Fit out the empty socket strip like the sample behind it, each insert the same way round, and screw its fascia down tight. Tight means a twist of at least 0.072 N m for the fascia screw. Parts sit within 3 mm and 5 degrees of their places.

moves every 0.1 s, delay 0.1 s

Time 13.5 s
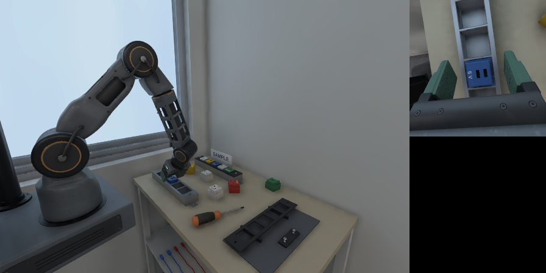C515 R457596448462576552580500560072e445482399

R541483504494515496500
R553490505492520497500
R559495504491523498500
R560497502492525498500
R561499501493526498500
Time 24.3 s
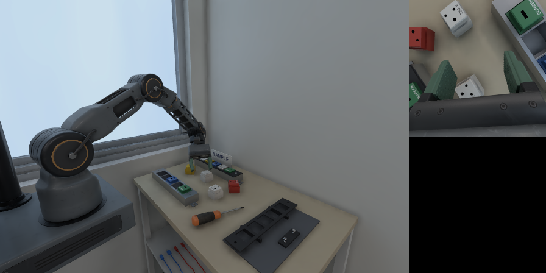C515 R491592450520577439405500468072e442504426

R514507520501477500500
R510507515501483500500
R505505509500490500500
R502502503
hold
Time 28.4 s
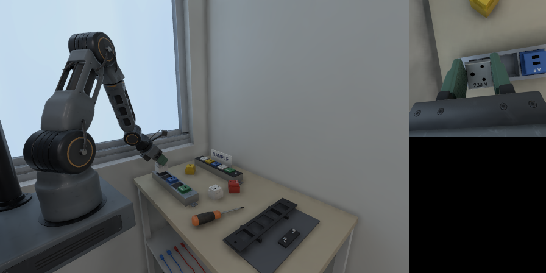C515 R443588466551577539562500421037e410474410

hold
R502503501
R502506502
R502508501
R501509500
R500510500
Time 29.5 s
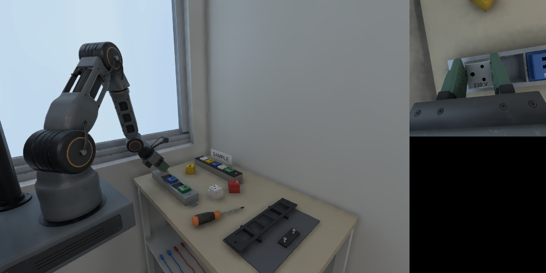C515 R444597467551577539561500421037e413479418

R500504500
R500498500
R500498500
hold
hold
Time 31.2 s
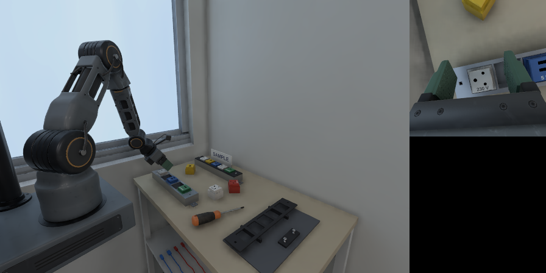C515 R449593470554578532552500414072e414479416

R529498513499519502500
R532499514499521502500
R535500514500523502500
R536502514500523502500
R535504513500523503500
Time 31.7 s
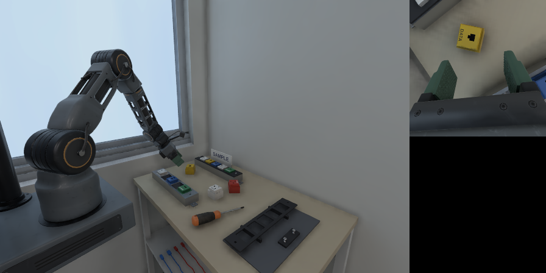C515 R466592477559580510516500401072e421487423

R528507511500519503500
R520509507500513502500
R510506503500507500500
R504502501
hold
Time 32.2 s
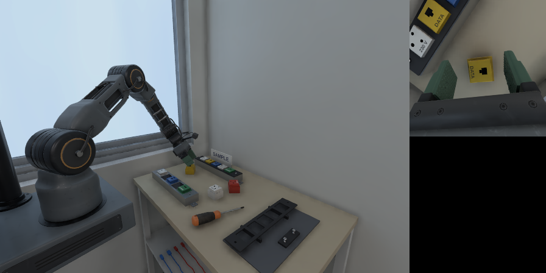C515 R477595482556582494490500401072e426495428

hold
R500506499500501500460
R500511499500503500460
R500512499500502500460
R500509500500501500460
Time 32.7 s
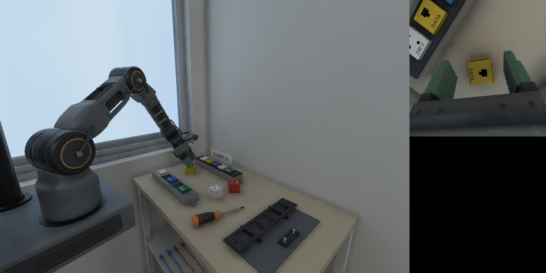C515 R477598482556582493488500401067e427497429

R500505500500501500460
R500502500500500500460
R500500500500500500460
hold
R500500500
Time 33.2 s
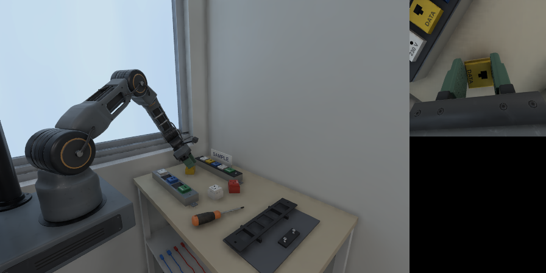C515 R477600482556582492487500401037e427498431

R500498499501499500500
R499487499501495500500
R497475498501490499500
R493474496500483500500
R490480494498475501500
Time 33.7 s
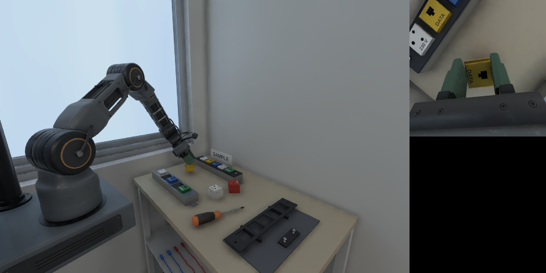C515 R476592481557582502502501400037e425491425

R490486492497471501500
R489489491497471501500
R488492492497471501500
R488493492497471501500
R488494491497471501500
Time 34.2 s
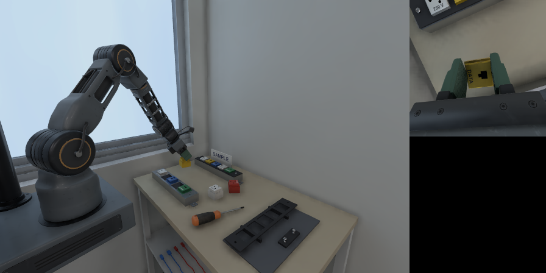C515 R470587477550583524549496413037e423481416

R487494491497471501500
R487495491498471501500
R487496491498472501500
R490498492499478501500
R492499494499484501500
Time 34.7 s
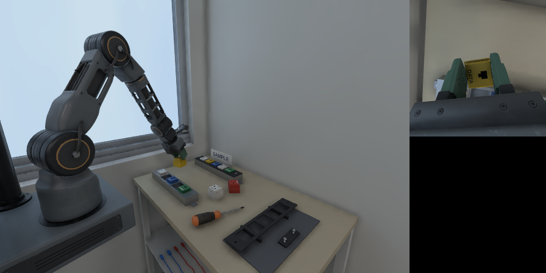C515 R464584472531585542586493449037e423475407

R494500495500487500500
R495498496500488500500
R493499495500486500500
R489499492500479500500
R487499490501473501500
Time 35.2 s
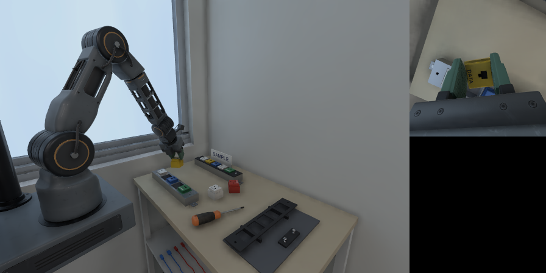C515 R460583469519586548596493474037e423473403

R486499488501471502500
R486500488501471502500
R485501488502471502500
R485503488502471502500
R486505488502471503500
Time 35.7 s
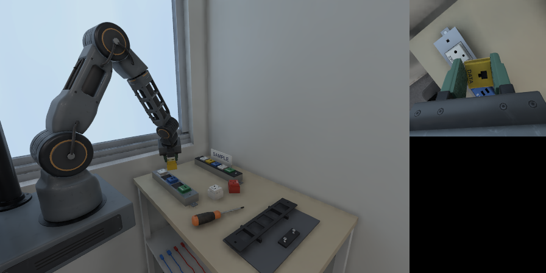C515 R452583463489584552596495527037e426472399

R487507489502474504500
R490509490501479504500
R493509493500486503500
R496507497500493502500
hold
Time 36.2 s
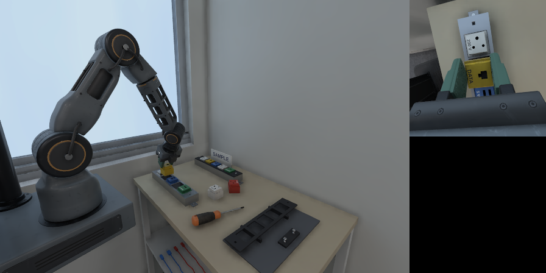C515 R447587458465582545579500561037e432475401

R501501500
hold
hold
R500503501
R499505501
R500508501
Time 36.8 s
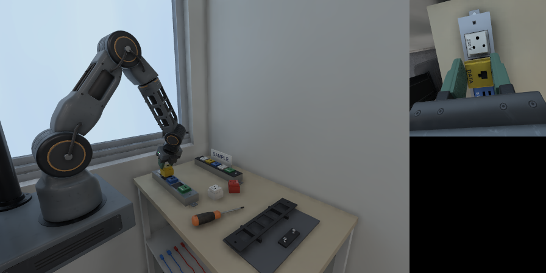C515 R447589458465582545579500562037e434477402

R500509500
R500511500
R500512500
R500514500
R500517501
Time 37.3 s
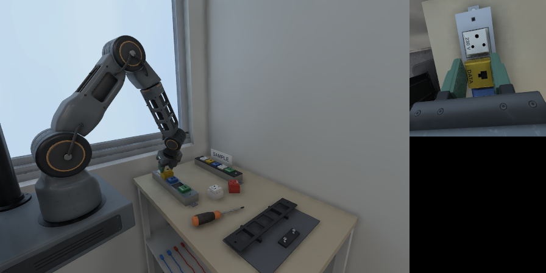C515 R447595458465582545579500562037e437480405

R500513500
R500510500
R501504501
R501499500
hold
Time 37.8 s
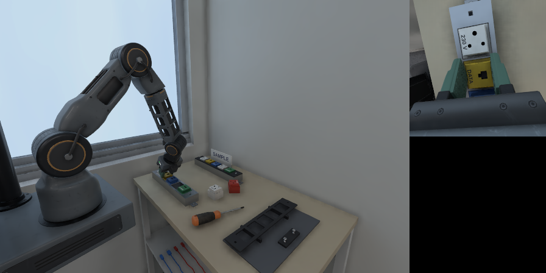C515 R447599458465582545579500562037e439483408

hold
R500498501500500500535
R500497501
hold
R501498500
R500498500
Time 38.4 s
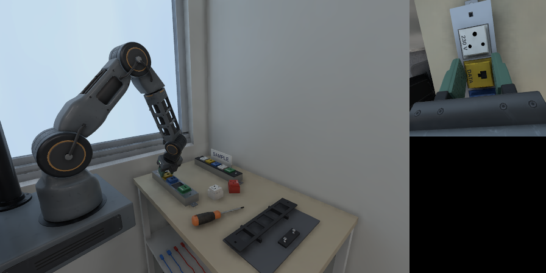C515 R447599458465582545578500562044e438482407

R502497499
R512490495
R524484490
R538485483501500501500
R548492478
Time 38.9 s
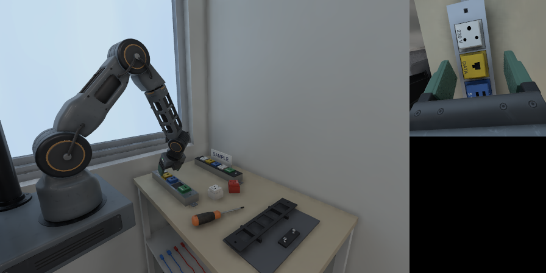C515 R452594456465582545579500562072e439480404

R552497475501501501500
R551498473502501501500
R550500471
R550501470501500501500
R548503469501500501500
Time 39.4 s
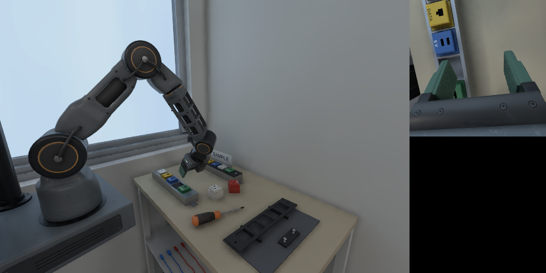C515 R482592441463580547579500561072e454487393

R544504470501501501500
R536507474501501500500
R526508481
R513506490500500500500
R504502497
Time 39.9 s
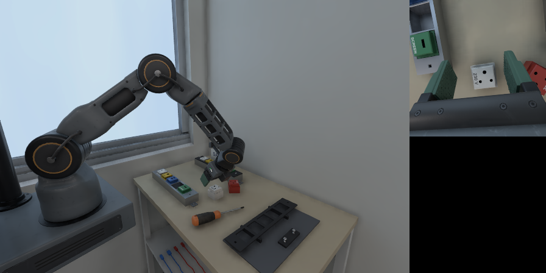C515 R501595428463579549580500561072e464495387

hold
hold
hold
R500506501500501500460
R501512501500503500460
R501513501500503500460
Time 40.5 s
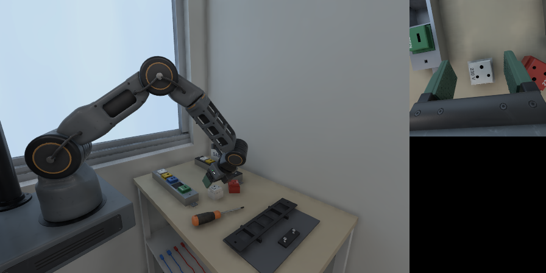C515 R502597428463579549580500560072e464497387

R500510500
R500505500500500500460
R500501500500500500460
R500500500500500500460
R500500500500500500460
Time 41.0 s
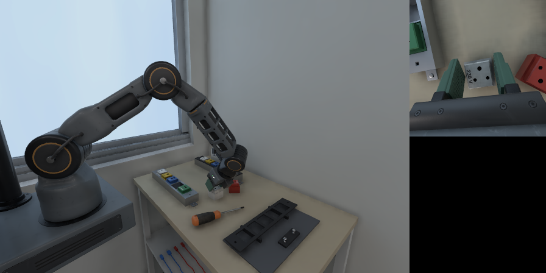C515 R502600428464579550581500558038e465498387

hold
R500498500
R498485501
R494471502
R480465507500499500500
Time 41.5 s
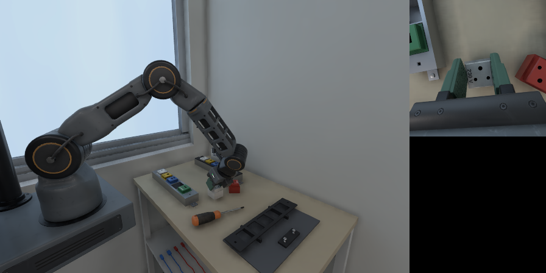C515 R502598428464579550581500558037e464497387

R464468513
R452477516500498500500
R447487516
R446497514500498500500
R448504512500498500500
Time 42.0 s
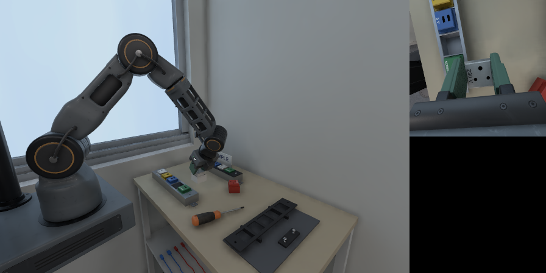C515 R479584435463579549580500560037e446479389

R458508509
R470509506500499501500
R484507502500499501500
R495505501
hold
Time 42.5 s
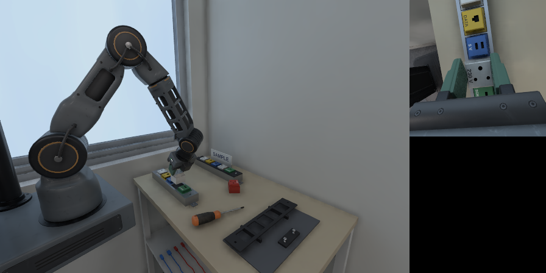C515 R462588438462579548579500562037e442477392

hold
hold
R500502499
R501505499
R501508499
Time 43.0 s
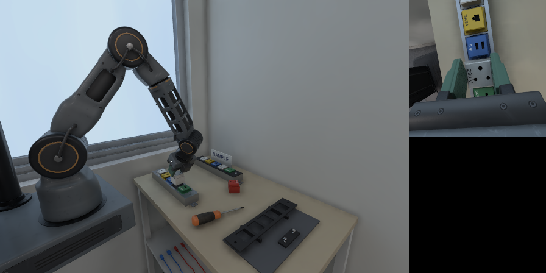C515 R463589438462579548579500562037e443478392

R500509500
R500510500
R500512500
R500514500
R500517501
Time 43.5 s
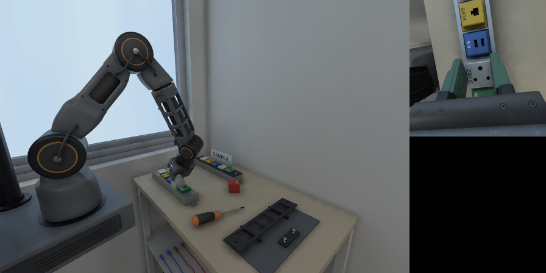C515 R462595438462579548579500562037e447481394

R500512501
R500509501
hold
R501500501
R501498501
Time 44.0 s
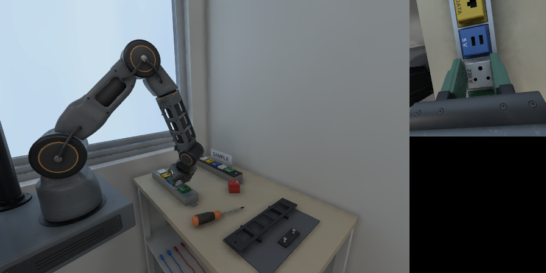C515 R463599438462579548579501562037e449484395

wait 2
R501498501501500500540
R500497501501500500540
R500497501501500499540
R500497501501500499540
R500498500500500500540
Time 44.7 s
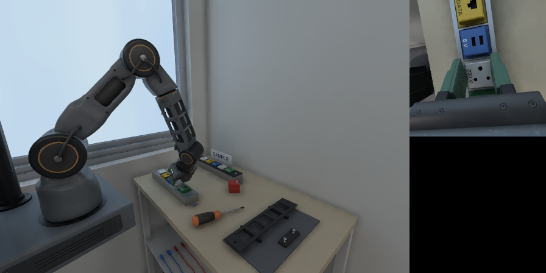C515 R463598438462579548579500562042e449483395

R503497499500501500540
R515491495500507500533
R528486489501515500500
R542488482501523500500
R552493477500528500500
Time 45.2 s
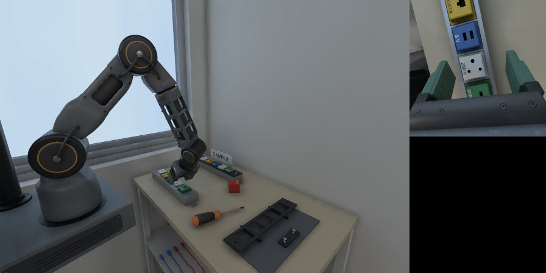C515 R471594435470578554587500549079e449481389

R557497474500530500500
R557499471500531500500
R556500468500531500500
R556501466500530500500
R555502464500530500500
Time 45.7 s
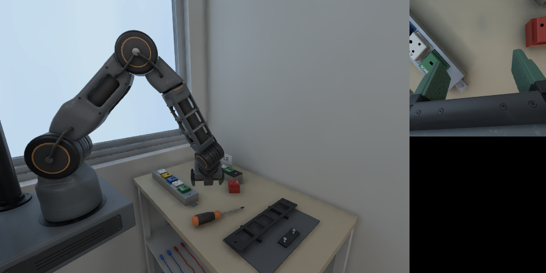C515 R501592420503578563600500495093e455484378

R554503462500530499500
R553504459500530499500
R551505457500529499500
R549507456500529499500
R545509457500527499500
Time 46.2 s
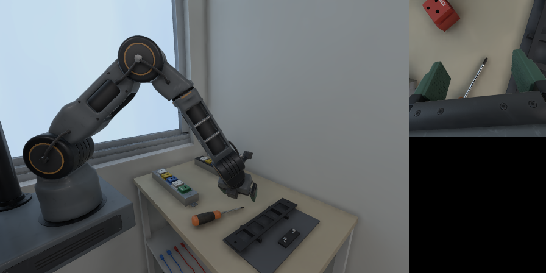C515 R527594401532577555586500449093e460488371

R536512464500522500500
R525514474500516500500
R513510486499509499500
hold
hold
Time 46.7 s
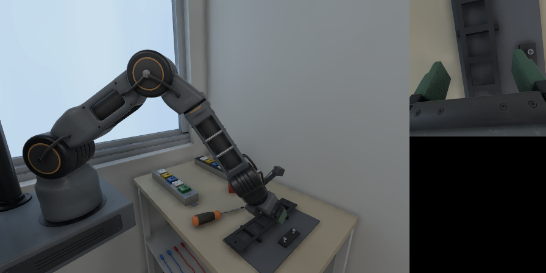C515 R544600385549577541563500422093e466496366

R500500501500500500500
hold
hold
R500505500500500500460
R501510500500500500460
R501511500500500500460
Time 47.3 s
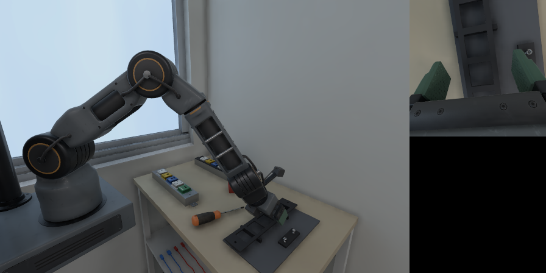C515 R544601385550577540563500422093e467497367

R500509500
R500505500500500500460
R500502500500500500460
R500500500500500500460
R499500500500500500460
